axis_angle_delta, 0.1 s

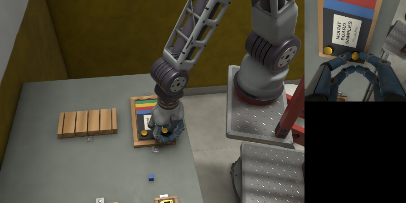R 577 276 903, -1 1 -100, -87 -50 0, 15, tips 19 -15 146, 18 16 146, -18 6 143, -18 -6 143. Base. Camera 518 815 1660, 13 -66 -74, -98 -19 0

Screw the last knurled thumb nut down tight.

position: 0.1 0.1 0.0; rotation: 0.00 0.00 -1.00 3.8; gripper: 0.0; thumb: 0.0 1.5 -0.6; index: 0.0 -2.1 -0.9; middle: 0.0 -1.0 -0.4; ring: 0.0 1.0 -0.4
base: 0.0 0.0 0.0
